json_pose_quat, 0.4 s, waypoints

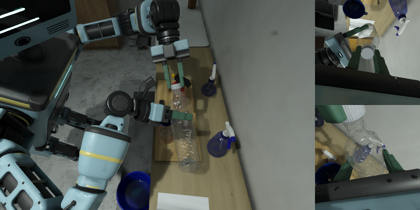R 619 -139 266, 89 14 -44, 43 -59 68, 68. L 598 -70 341, 17 -68 -71, 98 1 22, 30. Base. Camera 571 -426 720, -6 58 -81, 100 3 -5
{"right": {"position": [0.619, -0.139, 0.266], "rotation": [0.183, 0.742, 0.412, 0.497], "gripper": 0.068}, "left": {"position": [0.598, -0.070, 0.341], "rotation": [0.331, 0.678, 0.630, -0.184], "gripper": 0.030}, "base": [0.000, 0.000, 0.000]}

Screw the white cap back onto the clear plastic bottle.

{"right": {"gripper": 0.062}, "left": {"position": [0.599, -0.075, 0.335], "gripper": 0.000}}
